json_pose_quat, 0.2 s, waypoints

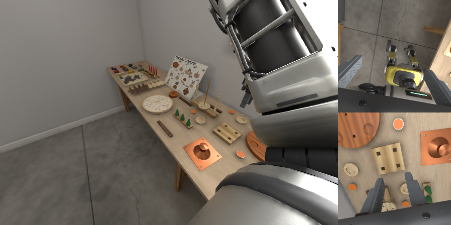R 251 -563 1083, 0 -1 -100, 0 100 -1, 36. L 305 152 1414, 0 0 -100, 0 -100 0, 110. Base. Head -35 40. Camera 110 -49 1372, 63 -44 -64, -57 -82 0
{"right": {"position": [0.251, -0.563, 1.083], "rotation": [0.002, 0.001, 1.000, -0.003], "gripper": 0.036}, "left": {"position": [0.305, 0.152, 1.414], "rotation": [0.001, -1.000, 0.000, 0.000], "gripper": 0.110}, "base": [0.000, 0.000, 0.000], "head": [-0.609, 0.696]}

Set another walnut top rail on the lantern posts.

{"right": {"position": [0.319, -0.492, 1.083], "rotation": [-0.001, 0.004, 1.000, 0.000], "gripper": 0.037}, "left": {"position": [0.306, 0.153, 1.414], "rotation": [0.000, -1.000, 0.000, 0.001]}, "base": [-0.001, 0.000, 0.000]}
